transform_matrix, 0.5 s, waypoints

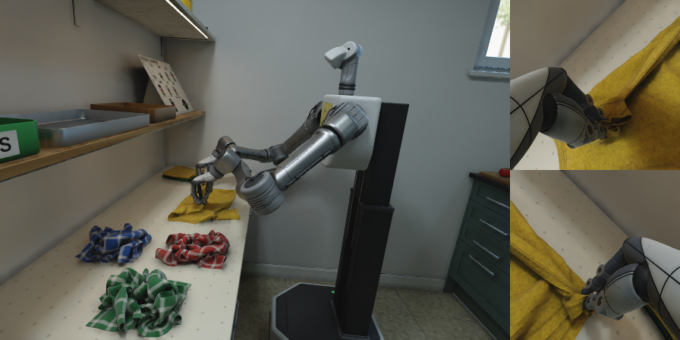R 681 -202 843, 4 0 -100, 97 25 4, 0, tips 17 42 135, 26 54 136, 5 51 136, -11 52 131. L 616 84 852, 4 0 -100, -98 19 -4, 0, tips 17 -42 135, 26 -55 136, 8 -55 136, -11 -52 132. Base. Camera 329 1206 1313, 6 -96 -26, -99 -8 7
right matrix: -0.250 0.968 0.036 0.681 0.968 0.250 0.004 -0.202 -0.005 0.036 -0.999 0.843; gripper: 0.000; thumb: 0.017 0.042 0.135; index: 0.026 0.054 0.136; middle: 0.005 0.051 0.136; ring: -0.011 0.052 0.131
left matrix: -0.187 -0.981 0.044 0.616 -0.982 0.187 -0.004 0.084 -0.005 -0.044 -0.999 0.852; gripper: 0.000; thumb: 0.017 -0.042 0.135; index: 0.026 -0.055 0.136; middle: 0.008 -0.055 0.136; ring: -0.011 -0.052 0.132
base: 0.000 0.000 0.000

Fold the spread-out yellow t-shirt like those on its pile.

right matrix: -0.278 0.960 0.034 0.702 0.961 0.278 0.006 -0.201 -0.004 0.035 -0.999 0.866; thumb: 0.023 0.082 0.114; index: 0.018 0.031 0.123; middle: 0.005 0.039 0.129
left matrix: -0.186 -0.975 0.120 0.661 -0.982 0.188 0.000 0.090 -0.023 -0.118 -0.993 0.893; thumb: 0.023 -0.085 0.113; index: 0.019 -0.031 0.125; middle: 0.006 -0.043 0.129
